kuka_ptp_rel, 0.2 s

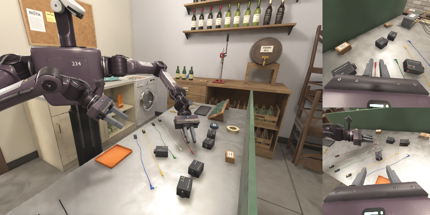R joints 63 15 -67 113 -58 -29 -82, 389 201 152, 22 76 -62, 92 -37 -12, 58. L joints 98 116 -123 112 -11 8 -111, 458 482 50, 84 -18 -52, -21 -98 0, 18. Torso joints 691. Camera 967 155 400, -89 32 -32, 34 94 1

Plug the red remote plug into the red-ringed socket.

R: PTP_REL {A1 -0.07, A2 -5.42, A3 -4.37, A4 -8.02, A5 5.08, A6 -2.15, A7 -6.13}
